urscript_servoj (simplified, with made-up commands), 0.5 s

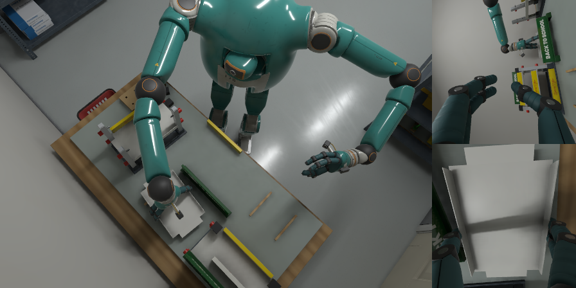R joints 97 31 -80 36 -84 85 -114, 644 -171 52, 1 1 -100, 75 -66 0, 126, tips 0 -78 144, 12 76 145, -12 76 145. L joints 28 82 -36 101 -154 -49 -144, 483 257 198, 44 -86 24, 34 -8 -94, 24, tips 0 21 146, 12 -20 147, -12 -20 147. Torso joints 473. Base. Camera 773 -6 1092, -34 -5 -94, -17 98 1
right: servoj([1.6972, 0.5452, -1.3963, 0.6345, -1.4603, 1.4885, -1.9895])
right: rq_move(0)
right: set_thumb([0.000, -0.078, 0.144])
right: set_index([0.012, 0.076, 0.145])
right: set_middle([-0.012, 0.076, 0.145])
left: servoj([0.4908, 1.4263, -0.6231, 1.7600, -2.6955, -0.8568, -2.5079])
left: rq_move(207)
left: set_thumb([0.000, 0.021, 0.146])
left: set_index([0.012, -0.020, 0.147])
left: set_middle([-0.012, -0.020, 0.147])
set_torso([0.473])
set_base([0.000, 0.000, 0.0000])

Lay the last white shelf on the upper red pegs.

right: servoj([1.7133, 0.5533, -1.3935, 0.6418, -1.4565, 1.5065, -1.9852])
right: rq_move(9)
right: set_thumb([0.000, -0.049, 0.152])
right: set_index([0.012, 0.054, 0.151])
right: set_middle([-0.012, 0.053, 0.152])
left: servoj([0.4894, 1.4255, -0.6240, 1.7594, -2.6959, -0.8575, -2.5083])
left: set_index([0.012, -0.019, 0.147])
